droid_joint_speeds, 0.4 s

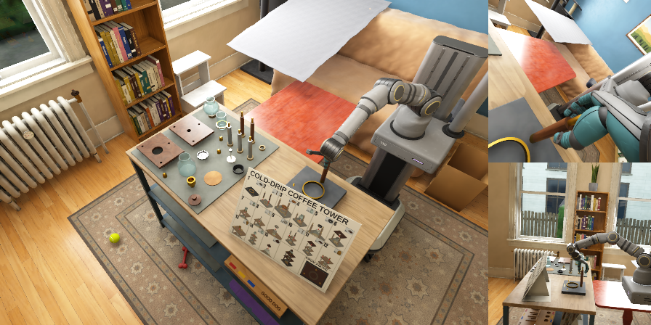R joints 27 58 25 62 148 -101 -14, 470 -156 152, 0 0 -100, -98 -21 0, 31, tips 13 18 105, 18 62 106, 3 62 106. Torso joints 587. Base. Camera 1276 136 1063, -47 -46 -75, -69 73 -1

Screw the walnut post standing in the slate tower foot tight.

[0.06, -0.53, 0.15, 1.03, -0.81, 0.78, -1.05, 0.61, 0.000, 0.000, 0.000, 0.000, 0.000, 0.000, 0.000, 0.000, 0.000, 0.000, 0.000, 0.000, 0.000]
